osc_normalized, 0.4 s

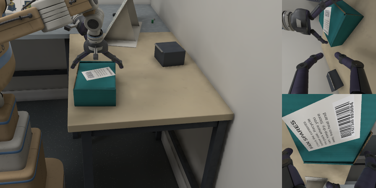R 444 26 62, 3 26 -97, -100 9 -1, 126, tips 0 -98 129, 0 98 132. L 454 141 128, 51 -75 -42, -23 35 -91, 30, tips 0 24 146, 0 -23 147. Base. Camera 408 -1116 636, 16 84 -52, 99 -16 5

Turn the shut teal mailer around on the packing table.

[-0.009, 0.014, -0.014, -0.002, 0.002, 0.014, -1.00, 0.000, 0.085, 0.065, 0.000, -0.091, 0.061, 0.000, 0.000, 0.000, 0.000, 0.000, 0.000, 0.52, 0.000, 0.000, 0.000, 0.000, 0.000, 0.000, 0.000, 0.000, 0.000]
